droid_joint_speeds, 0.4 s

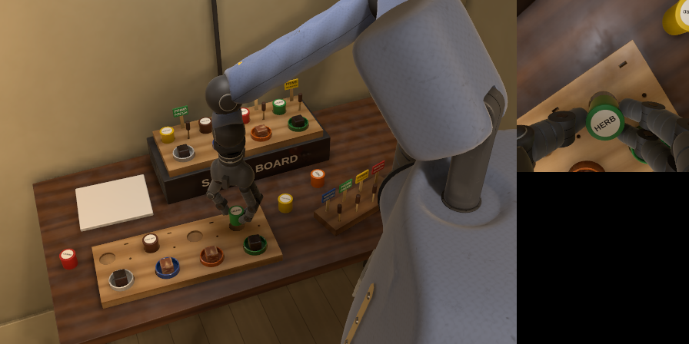R joints 93 79 -120 111 -64 -9 -56, 542 -590 78, 0 0 -100, -100 8 0, 31, tips 0 -27 177, 15 27 178, -15 26 179. Torso joints 887. Base. Camera 110 559 1298, 23 -71 -66, -96 -27 -4

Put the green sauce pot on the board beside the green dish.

[-0.08, -0.04, -0.01, -0.07, 0.09, 0.02, -0.04, 0.89, 0.000, 0.000, 0.000, 0.000, 0.000, 0.000, 0.000, 0.000, 0.000, 0.000, 0.000, 0.000, 0.000]
